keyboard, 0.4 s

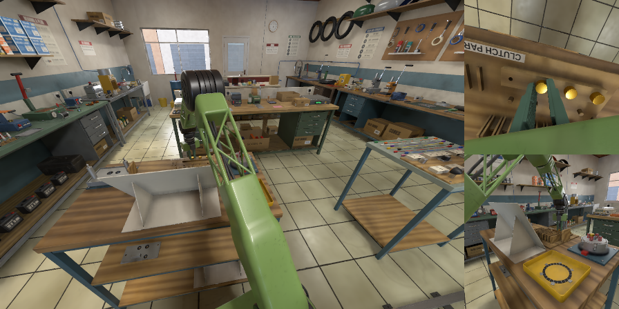R -272 598 888, 0 100 0, 80 0 60, 20. Base. Head -22 32. Camera 623, 0 54 84, 100 0 0

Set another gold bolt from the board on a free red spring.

> d3 r32 q6 x20
